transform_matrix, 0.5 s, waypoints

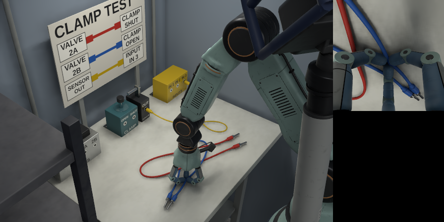R 352 71 -1, -1 0 -100, -65 76 1, 6, tips 0 -12 131, 9 4 131, -10 6 131. Base. Camera -191 727 954, 55 -57 -62, -72 -70 0
matrix: -0.764 -0.645 -0.005 0.352 -0.645 0.764 0.004 0.071 0.001 0.006 -1.000 -0.001; gripper: 0.006; thumb: 0.000 -0.012 0.131; index: 0.009 0.004 0.131; middle: -0.010 0.006 0.131
base: 0.000 0.000 0.000

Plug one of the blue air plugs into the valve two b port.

matrix: -0.688 -0.725 -0.002 0.338 -0.725 0.688 -0.007 0.065 0.007 -0.003 -1.000 0.013; gripper: 0.000; thumb: 0.000 -0.007 0.128; index: 0.001 0.001 0.127; middle: -0.003 0.002 0.127
